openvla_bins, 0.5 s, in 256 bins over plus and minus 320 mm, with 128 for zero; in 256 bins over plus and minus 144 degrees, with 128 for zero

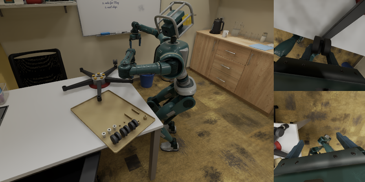R -16 -479 1607, 0 83 56, 77 -36 53, 110. L -52 -138 1341, -2 84 54, -48 -48 73, 43. Base. Camera 733, -1 -83 -56

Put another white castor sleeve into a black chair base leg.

128 128 128 128 128 128 255 128 128 128 128 128 128 134 128 128 128
